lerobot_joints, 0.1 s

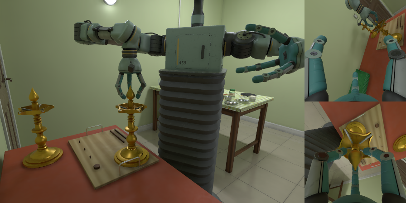R joints 100 46 -97 132 -117 104 -43, 370 -186 302, 0 0 -100, 9 -100 0, 46, tips 0 -32 146, 27 16 146, -27 16 146. L joints 45 84 -48 118 -27 50 147, 411 225 452, 25 -96 -10, -88 -18 -43, 142, tips 0 82 147, 71 -41 147, -71 -41 147. Torso joints 468. Base. Camera 974 185 459, -88 -40 -25, -41 91 1
{"right_j1.pos": 99.9, "right_j2.pos": 46.5, "right_j3.pos": -96.6, "right_j4.pos": 131.8, "right_j5.pos": -117.1, "right_j6.pos": 103.6, "right_j7.pos": -42.7, "right_grip.pos": 33, "right_thumb_x.pos": 0.0, "right_thumb_y.pos": -31.6, "right_thumb_z.pos": 146.3, "right_index_x.pos": 26.6, "right_index_y.pos": 15.5, "right_index_z.pos": 146.2, "right_middle_x.pos": -27.0, "right_middle_y.pos": 15.7, "right_middle_z.pos": 146.4, "left_j1.pos": 45.1, "left_j2.pos": 83.7, "left_j3.pos": -48.1, "left_j4.pos": 118.4, "left_j5.pos": -26.8, "left_j6.pos": 49.8, "left_j7.pos": 146.9, "left_grip.pos": 100, "left_thumb_x.pos": 0.0, "left_thumb_y.pos": 82.0, "left_thumb_z.pos": 146.6, "left_index_x.pos": 71.1, "left_index_y.pos": -41.0, "left_index_z.pos": 146.5, "left_middle_x.pos": -71.1, "left_middle_y.pos": -41.0, "left_middle_z.pos": 146.5, "t1.pos": 468.1, "forward.pos": 0.0, "left.pos": 0.0, "turn_left.pos": 0.0}

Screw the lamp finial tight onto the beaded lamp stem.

{"right_j1.pos": 103.0, "right_j2.pos": 46.0, "right_j3.pos": -100.6, "right_j4.pos": 131.5, "right_j5.pos": -114.9, "right_j6.pos": 100.0, "right_j7.pos": -73.9, "right_grip.pos": 33, "right_thumb_x.pos": 0.0, "right_thumb_y.pos": -31.7, "right_thumb_z.pos": 146.3, "right_index_x.pos": 26.9, "right_index_y.pos": 15.7, "right_index_z.pos": 146.3, "right_middle_x.pos": -27.1, "right_middle_y.pos": 15.9, "right_middle_z.pos": 146.3, "left_j1.pos": 45.1, "left_j2.pos": 83.7, "left_j3.pos": -48.1, "left_j4.pos": 118.4, "left_j5.pos": -26.8, "left_j6.pos": 49.8, "left_j7.pos": 146.9, "left_grip.pos": 100, "left_thumb_x.pos": 0.0, "left_thumb_y.pos": 82.0, "left_thumb_z.pos": 146.6, "left_index_x.pos": 71.1, "left_index_y.pos": -41.1, "left_index_z.pos": 146.5, "left_middle_x.pos": -71.1, "left_middle_y.pos": -41.1, "left_middle_z.pos": 146.5, "t1.pos": 468.1, "forward.pos": 0.1, "left.pos": 0.1, "turn_left.pos": 0.0}
